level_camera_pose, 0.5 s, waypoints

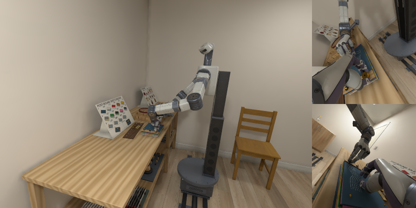R 25 541 1330, -33 74 -58, -36 -67 -65, 8, tips 15 38 122, 24 61 125, 7 61 125, -10 40 66, -21 39 59. L 30 533 1203, -1 100 0, -25 0 -97, 15, tips 16 -29 124, 24 -58 126, 7 -60 126, -10 -43 56, -22 -42 51. Base. Camera 590, 1 25 97, 100 -5 0
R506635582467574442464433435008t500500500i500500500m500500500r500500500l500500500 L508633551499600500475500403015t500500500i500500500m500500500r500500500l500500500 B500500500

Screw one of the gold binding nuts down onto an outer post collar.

R506639583468576443463435434045t499464503 L506633551500600500406500466019t500503500i500496500m500497500r499500501
